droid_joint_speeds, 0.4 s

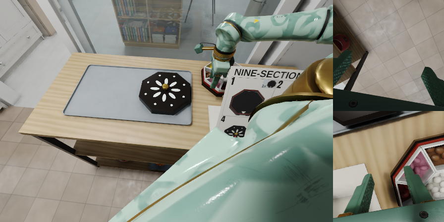R joints 97 95 -107 118 -125 86 -45, 338 -471 101, 0 0 -100, 69 -72 0, 48. L joints 15 84 -20 129 107 -100 72, 342 384 121, 0 0 -100, 0 100 0, 110. Torso joints 289. Base. Camera 138 -45 550, 40 -34 -85, -65 -76 0

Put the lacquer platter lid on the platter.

[-0.06, -0.82, 0.12, -0.21, 0.03, 0.05, 0.57, 0.56, 0.00, 0.01, 0.00, 0.00, 0.00, 0.01, 0.00, 0.00, 0.000, 0.000, 0.000, 0.000]
